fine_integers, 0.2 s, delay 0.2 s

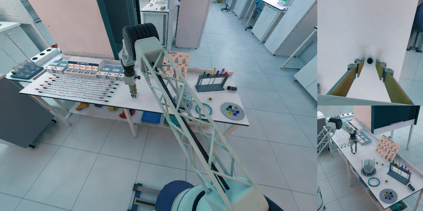R 818 608 42, -1 0 -100, -100 -2 1, 48. Base. Camera 55 223 865, 62 11 -78, 18 -98 0
81789,60769,4218,22395,-21985,-63,4799,0,0,0

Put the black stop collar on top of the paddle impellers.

81875,60758,2803,22430,-22016,-52,4799,-1,7,2
